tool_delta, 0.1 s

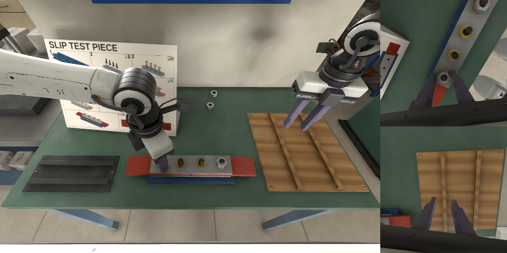R 321 394 309, 0 100 0, 98 0 -19, 40. L -88 441 211, 0 100 0, 56 0 -83, 40. Base. Head 0 53. Camera 1308, 0 80 61, 100 0 0

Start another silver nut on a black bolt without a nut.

R510487503500503500500 L500500491 B500500500
